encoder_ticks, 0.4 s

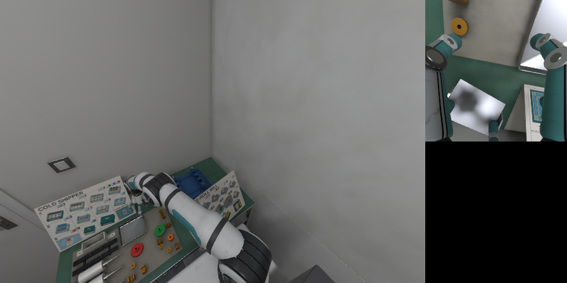R joints -21 79 50 -1 50 -27, 714 243 86, 2 -1 -100, 66 75 0, 149, tips 0 -82 146, 78 -26 147, 49 67 147, -53 64 146, -81 -19 146. Torso joints 872. Base. Camera 17 141 1033, 67 -44 -60, -55 -83 0
1813,2952,2617,2033,2612,1741,149,0,-82,146,78,-26,147,49,67,147,-53,64,146,-81,-19,146,872,0,0,2048

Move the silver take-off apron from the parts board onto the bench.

1814,2965,2599,2030,2616,1697,158,0,-82,146,78,-26,147,49,66,147,-48,106,127,-103,-57,127,872,0,0,2048
